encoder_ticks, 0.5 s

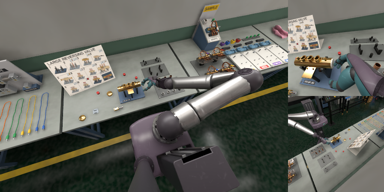R joints 80 74 55 126 18 -3 -49, 434 1 106, 0 71 -71, 99 -12 -12, 46, tips 15 16 124, 23 78 126, 6 77 125, -10 40 66, -21 39 59. Torso joints 813. Base. Camera 2 133 823, 44 -14 -89, -30 -95 0
2961,2886,2668,3485,2258,2009,1493,46,15,16,124,23,78,126,6,77,125,-10,40,66,-21,39,59,813,0,0,2048

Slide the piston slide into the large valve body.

2945,2896,2676,3497,2260,1978,1499,46,15,16,124,24,77,125,6,76,125,-10,41,65,-21,40,60,813,0,0,2048
